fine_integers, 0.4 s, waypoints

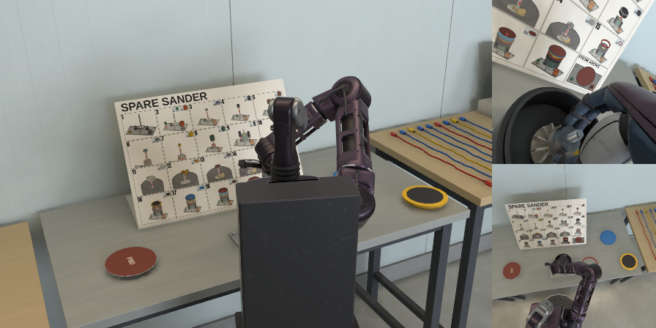R 434 -8 152, 0 0 -100, 97 -24 0, 32, tips 12 18 104, 20 62 105, 6 63 105, -8 34 51, -18 34 46. Base. Camera -1098 161 952, 91 -6 -42, -8 -100 -4
43391,-801,15201,-24759,-19315,-48,3199,1177,1790,10432,1986,6174,10523,591,6323,10521,-839,3368,5136,-1835,3356,4647,0,0,0

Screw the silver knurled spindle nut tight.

43633,-889,15200,-19644,-24562,24,3060,1204,1800,10443,1987,6065,10551,536,6112,10520,-839,3368,5436,-1780,3272,5026,10,-13,-5
